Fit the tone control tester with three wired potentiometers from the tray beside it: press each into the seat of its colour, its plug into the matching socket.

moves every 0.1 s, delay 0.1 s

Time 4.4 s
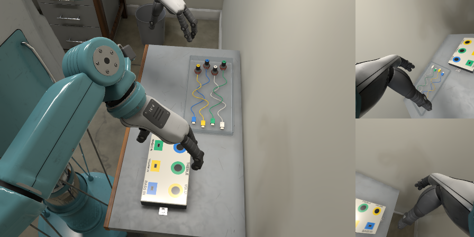C556 R496621321500600500592500460096t515488623i521606624m504606625e440581265 L496632419500600500408500540096t515512623i521394624m504394625e424623464

hold
B495499506
B484496521
B471492539
B463489550
B462489550
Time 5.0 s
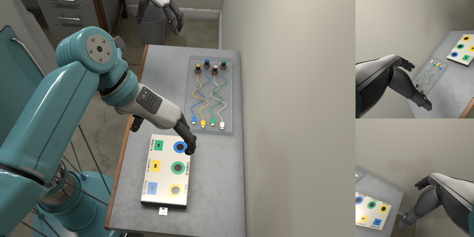C556 R488621333500600500595500469096t515488623i521606624m504606625e438581272 L478632431500600500405500531096t515512623i521394624m504394625e402623468

B470491540
B484495523
hold
hold
hold
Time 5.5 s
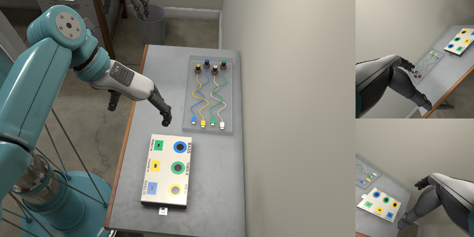C556 R482621342500600500597500477096t515488623i521606624m504606625e436581278 L463632439500600500403500523096t515512623i521394624m504394625e385623469

hold
hold
hold
hold
hold
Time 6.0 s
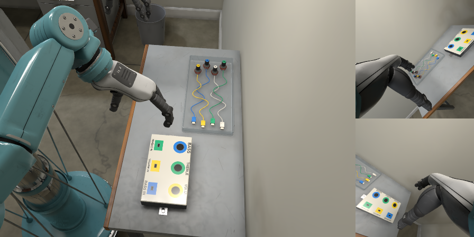C556 R482621342500600500597500477096t515488623i521606624m504606625e436581277 L464632439500600500403500523096t515512623i521394624m504394625e385623470

Li499500500m500508500
Li497500500m500530494
Li495500500m501553474
Li495500500m502552453
Lm501532456
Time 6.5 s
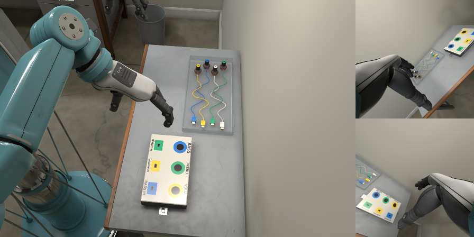C556 R481621342500600500597500477096t515488623i521606624m504606625e436581277 L463632439500600500403500523074t515512623i516395624m505452591e385623470

Lm501511474
Lm501502491
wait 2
Rm500498500
Ri498500500m500481499
Ri496500500m500456485
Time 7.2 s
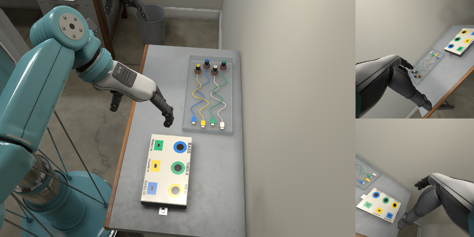C556 R481621342500600500597500477096t515488623i521606624m504605625e436581277 L463632439500600500403500523072t515512623i515395624m506456575e385623470

Ri495500500m501444462
Ri496500500m502457456
Rm502480467
hold
Rm501498493
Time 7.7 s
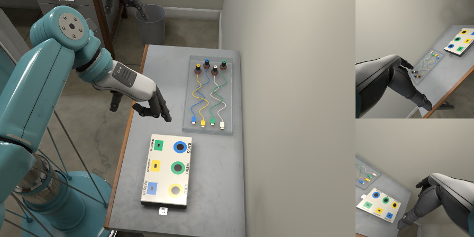C556 R481621342500600500597500477072t515488623i516605624m506544580e436581277 L463632439500600500403500523072t515512623i515395624m506456575e385623470

Rm500500495
hold
Rt500502501i500494502 Lt500498501i500506502
Rt500507501i500488501 L506501502500499500500t500493502i500513502
Rt500512501i500484501 L514501504500497500500t500488501i500516501
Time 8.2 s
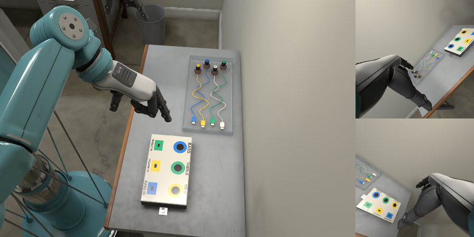C556 R481621342500600500597500477070t515488623i516603625m506544574e436581277 L463632439500600500403500523070t515512623i515397625m506456575e386623470

Rt500513501 L528503507500495500500t500488501i500512500
Rt500511501i500490500 L541505510500493500500t500490500i500509499
Ri500488500 L553506513500490500500i500511500
Rt500503498i500487500 L561506515500488500500t500496498i500512500
Rt500507499i500488500 L566506516500488499500t500492499i500512500
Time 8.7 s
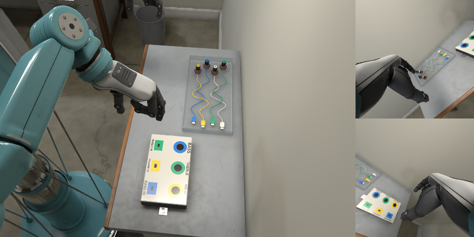C556 R481621342500600500597500477044t515504625i516581625m506544574e436581277 L483634444499600500401499511045t515497625i515418625m506456575e404618472

Rt500509499i500488500 L567506516500488499500t500489500i500512500
Rt500511500i500493500 L561506515500489499500t500488500i500510500
Rt500511500i500495500 L553505513500490499500t500489500i500505500
Rt500511500i500497500 L538504509500493499500t500490500i500503500
Rt500511500 L523502505500496499500t500490500
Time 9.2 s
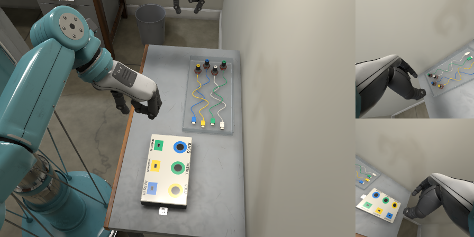C556 R482621342500600500597500477024t515517624i516569626m506544574e436581277 L514637452499600500400499491023t515482624i515432625m506456575e426613467

Rt500502500i500496499 L511502502500498499500t501492499i501511498m500500499
Rt501518496i502479494m500500498 L506501501500498499500t500500499i500501500
Rt499502500i499500500m500500501 Lt500498500
Rt501511498i501493498m500500499 L502500500t501484496i502512496m500500499
Rt499496502i498511503m500500501 Lt500501500i499498500m500500501
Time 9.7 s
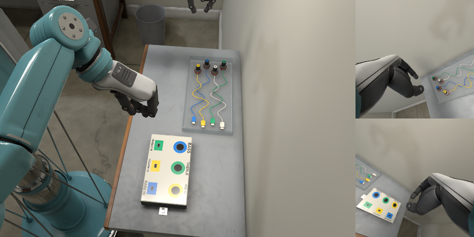C556 R481621342500600500597500477005t515531623i516558624m506544574e436581277 L519638453500600500401500487014t515475624i516435625m506456574e428613465

Ri499507501 Lt500501501m500500501
hold
hold
Rt500499500
hold
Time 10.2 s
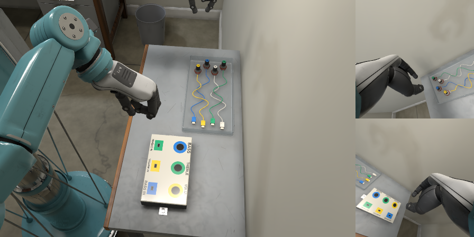C556 R481621342500600500597500477012t515528625i515566625m506544574e436581277 L519638453500600500401500487013t515473625i515434625m507456575e428613465

R499501502502500501500
R496504507505501503500
R493508513509501505500e499504499
R490510519514502507500e499504498
R486512524519503509500e498506497
R481512530523505513500e497510497
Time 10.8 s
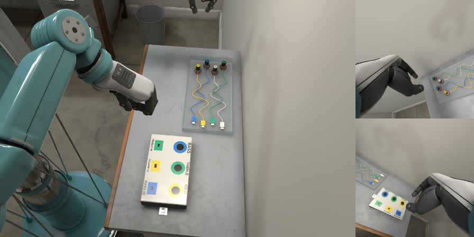C556 R478624349492598516596512476012t515528625i515566625m506544574e435583277 L519638453500600500401500487013t515473625i515434625m507456575e428614465

R477510535527507517500e497512498
R473506540530510520500e496514497
R471500543533513524500e495515497
R470492544536516530500e494516496
R471484543538519535500e493518495
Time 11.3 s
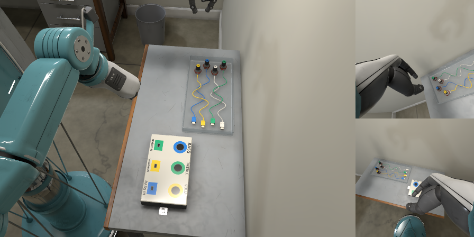C556 R463626371469568566579557478012t515528625i515566625m506544574e433590276 L519637453500600500401500487013t515473625i515434625m507456575e428613465

R475474540539522541500e492520495
R482465536539525547500e491520495
R492459529539527553500e490521496
R504456520539527558500e489522496
R518456509539527562500e488522497
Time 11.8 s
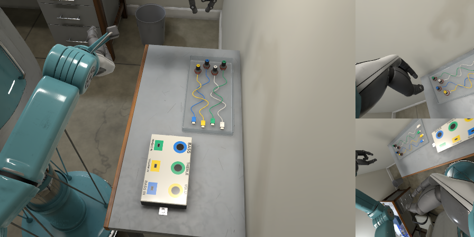C556 R455603392494476597495597524012t515528625i515566625m506544574e429601274 L519638453500600500401500487013t515473625i515434625m507456575e428613465

R531461499538526565500e489521498
R541470491536524566500e490519500
R548482485535523565500e491517503
R551495481533522563500e492515505
R550510477532521562500e493514506
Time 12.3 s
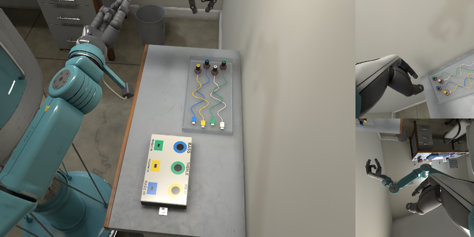C556 R477590387570463561444525579012t515528625i515566625m506544574e424609275 L519637453500600500401500487013t515473625i515434625m507456575e428613465

R547525475530520562500e493513505
R541539474529520562500e494512506
R531551475526521561500e494512506
R519558478524521560500e494511506
R507560482522519557500e495509506
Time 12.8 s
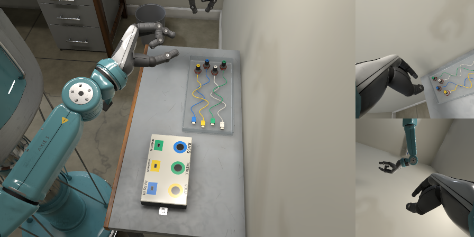C556 R499611372588540527502441581012t515528625i515566625m506544574e421615278 L519638453500600500401500487013t515473625i515434625m507456575e428614465

R498555486519518553500e496507506
R492546491516516548500e499504506
R489533496515513542500
R489520500513510536500
R489509504512507532500
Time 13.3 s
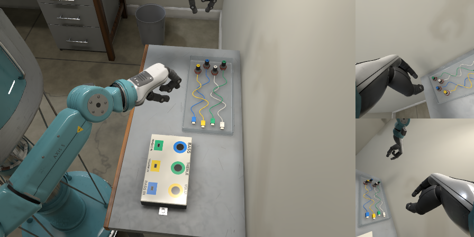C556 R495637367535589530573454551012t515528625i515566625m506544574e421617281 L519638453500600500401500487013t515473625i515434625m507456575e428614465

R489502506511505528500
R489498507510503524500
R489495507509502521500
R490494507508501518500
R490494507507501516500
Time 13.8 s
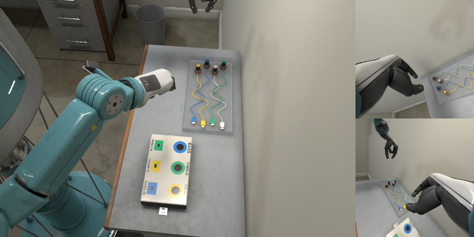C556 R487637371495589545591485539012t515528625i515566625m506544574e423615284 L519638453500600500401500487013t515473625i515434625m507456575e428613465

R492494505506500513500
R493495504504500510500
R495495503503500507500
hold
R499499500501500501500
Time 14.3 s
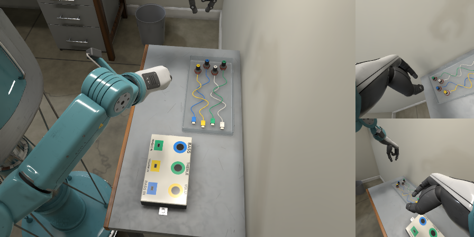C556 R483634374478582553592500538012t515528625i515566625m506544574e424614286 L519638453500600500401500487013t515473625i515434625m507456575e428613465

R500500500
hold
hold
R500502500 L500502500
R500506500e500507501 L500507500e500508498
R500513500e500516502 L500514500e501516498
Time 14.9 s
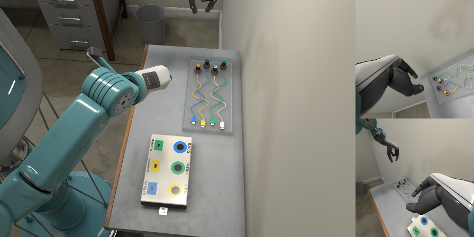C556 R483634374478582553592500538012t515528625i515566625m506544574e424615286 L519638453500600500401500487013t515473625i515434625m507456575e428615465

R500520500e499525504 L500520500e501521499
R500525500e498529504 L501524500e500523500
R500528500e498530504 L501527500e499524500
R500525500e499528503 L500525500e500523500
R500521500e500525503 L500521500e500522501
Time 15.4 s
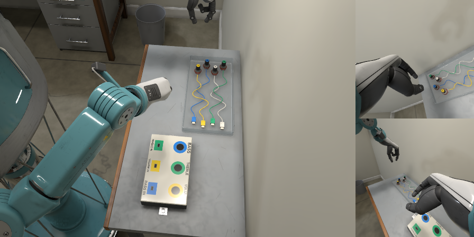C556 R483647374478582553592500538012t515528625i515566625m506544574e423630288 L519650453499600500401499487013t515473625i515434625m507456575e428627465

R500520500e501524502 L500520500e501521501
R500521500e501525502 L500521500e501521501
R500521500500500501500e501525502 L500522500e501522501
R500521500e501525502 L500521500e501521501
R500520500e501524501 L500520500e501521501
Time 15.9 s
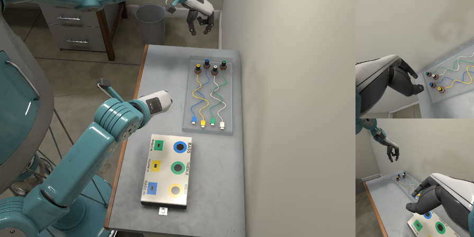C556 R483658374478582553592500538012t515528625i515566625m506544574e423643289 L519662453500600500401500487013t515473625i515434625m507456575e428638465

R500520500e501524501 L500520500e501521501
R500521500e501525501 L500521500e501521501
R500521500e501526502 L500521500e501521502
R500519500e501526502 L500518500e501520502
R500514500500500499500e503524502 L500513500e502519503
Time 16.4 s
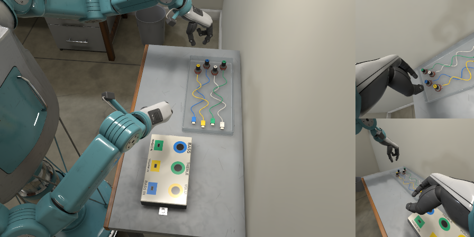C556 R483670374478582553592501538012t515528625i515566625m506544574e424656289 L519673453500600500401500487013t515473625i515434625m507456575e429649466

R500507500e502516503 L500507501e502512502
L500502500
hold
hold
hold
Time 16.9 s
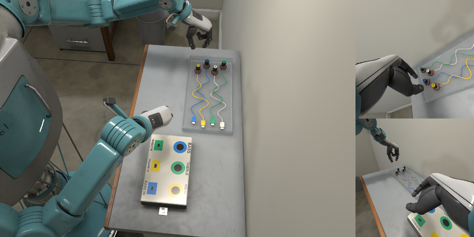C556 R483671374478582553592500538012t515528625i515566625m506544574e424660290 L519675453500600500401500487013t515473625i515434625m507456575e429652467

hold
L500509498
L500519496500499500500
L500532494500498500500
L501541494500498500500
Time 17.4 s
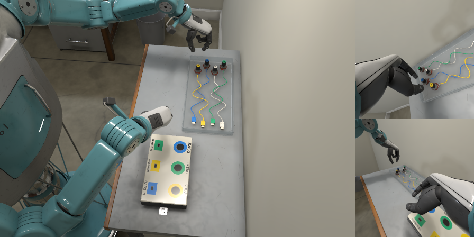C556 R483671374478582553592500538012t515528625i515566625m506544574e424660290 L519682452500600500401500486013t515473625i515434625m507456575e428655465

L501542494500498500500
L500536496
L500524498
L500514500t500496500i500502500
L500507500t500494500i500504500
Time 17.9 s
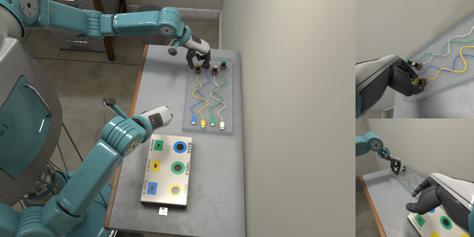C556 R483671374478582553592500538012t515528625i515566625m506544574e424661290 L520697450500600500401500484013t515473625i515434625m507456575e425661461

L500505500t500494500
Lt500495500i501504500
Lt500495500i501504500
Lt500497499i500502499m500500499
Lt500494498i500505498m500500497
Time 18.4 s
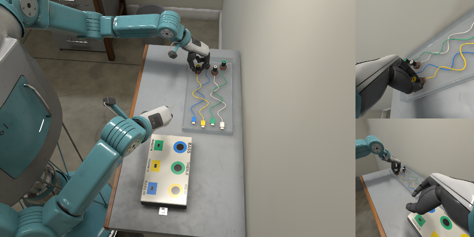C556 R483671374478582553592500538012t515528625i515566625m506544574e424661290 L520699450500600500401500484005t515467625i516438626m507456575e425661461

Lt500493497i500506498
Lt500491497i501509498m500500497
Lt501490497i502510498m500500497
Lt501490497i502511497m500500497
Lt501488497m500500497
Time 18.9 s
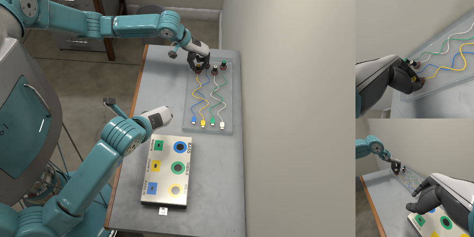C556 R483671374478582553592500538012t515528625i515566625m506544574e424661290 L520699450500600500401500484003t515465624i516440625m507456570e425661461

L500498500t501487496i501512496m500500497
L500493500t502486496i502513496m500500497
L500482499
L500469497i502514495m500500497
L500456493
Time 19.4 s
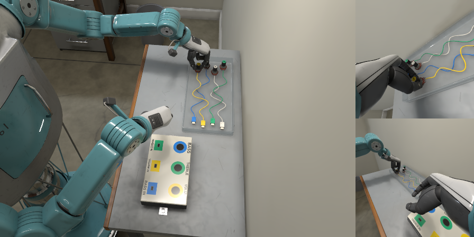C556 R483671374478582553592500538012t515528625i515566625m506544574e424661290 L520694449500600500401500484002t515465624i516440626m507456566e426659462

L501446488500501500500
L501441482500502500500t501486495m500499498
L501440476500504500500
L501443468500506500500
L501446461500508500500
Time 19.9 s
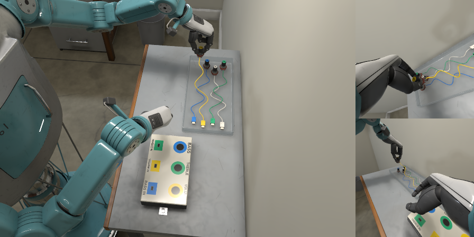C556 R483671374478582553592500538012t515528625i515566625m506544574e424661290 L520665440500600500401500488003t515465624i516440625m507455563e438650462

L502452454500511500500
L502459448500515500500
L502466444500518500500
L502470442500521501500e530482474
L501470447499523501500e526475481
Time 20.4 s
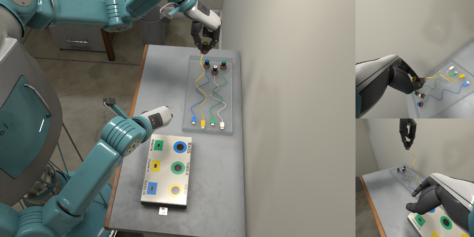C556 R483671374478582553592500538012t515528625i515566625m506544574e424661290 L521643414500600501401500513003t515465624i516440625m507455563e456641449

L498467457499524500500e520470490
L493466469499524499500e514469497
L486467481499523500500e508471505
L479471490499521500500e502473513
L472476496499518500500e496477519
